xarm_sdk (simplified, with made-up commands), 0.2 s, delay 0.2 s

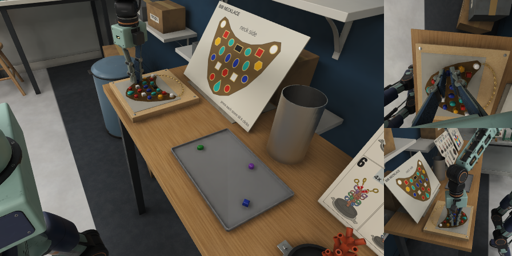R 461 408 56, 0 0 -100, 96 28 0, 13. Base. Camera 163 -380 489, 44 64 -63, 83 -56 2
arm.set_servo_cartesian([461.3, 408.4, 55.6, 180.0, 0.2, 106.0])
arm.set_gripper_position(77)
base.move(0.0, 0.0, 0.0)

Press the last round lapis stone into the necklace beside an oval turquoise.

arm.set_servo_cartesian([460.6, 408.2, 47.4, 179.6, 0.2, 106.5])
arm.set_gripper_position(0)
base.move(0.1, 0.1, 0.0)
